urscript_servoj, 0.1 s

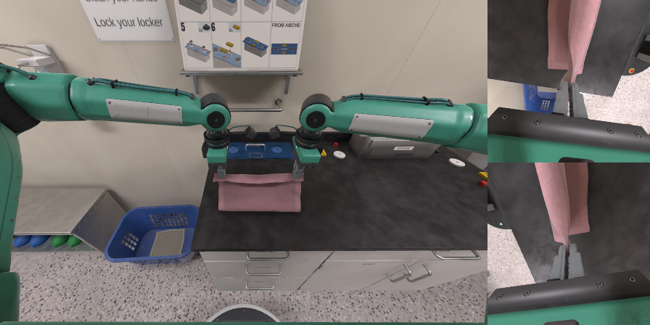R joints 107 44 -100 115 102 -87 -20, 511 -171 161, 1 1 -100, 100 -1 1, 4. L joints 114 28 -107 110 108 -78 -13, 509 70 162, 1 0 -100, -100 0 -1, 4. Torso joints 588. Base. Head 0 41. Camera 140 -1 537, 75 0 -66, 0 -100 0
servoj([1.8752, 0.7644, -1.7384, 2.0095, 1.7804, -1.5107, -0.3426]) # right
rq_move(246) # right
servoj([1.9945, 0.4876, -1.8696, 1.9227, 1.8851, -1.3650, -0.2281]) # left
rq_move(245) # left
set_torso([0.588])
set_base([0.000, 0.000, 0.0000])
set_head([0.0017, 0.7205])

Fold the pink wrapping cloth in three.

servoj([1.8489, 0.7571, -1.7438, 1.9837, 1.7541, -1.4981, -0.3616]) # right
rq_move(255) # right
servoj([1.9710, 0.4805, -1.8807, 1.8993, 1.8617, -1.3530, -0.2453]) # left
rq_move(252) # left
set_base([0.000, 0.000, 0.0002])
